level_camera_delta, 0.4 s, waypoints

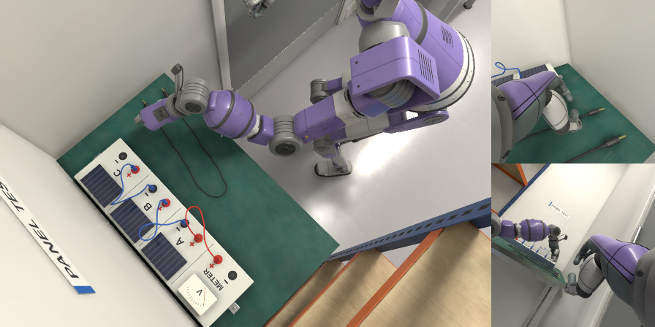R 6 1031 779, -56 57 -60, -39 -82 -42, 11, tips 18 29 106, 18 66 108, 6 44 74, -10 40 66. L -280 1065 477, -27 89 37, 84 3 54, 11, tips 18 -29 106, 18 -65 108, 7 -44 74, -10 -40 66. Base. Camera 1123, -1 96 29, 100 1 0

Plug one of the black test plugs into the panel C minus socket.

R500500500500500500501t500500500i500500500m500500500r500500500 L472556540509497502499t500500500i500500500m500500500r500500500 B500500500
